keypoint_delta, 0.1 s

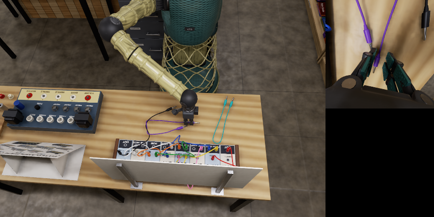R 51 1285 600, 3 100 0, 11 0 99, 28. Base. Camera 2160, -6 88 46, 100 7 0

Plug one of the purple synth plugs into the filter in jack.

R497504500500501500499501500 B500500500
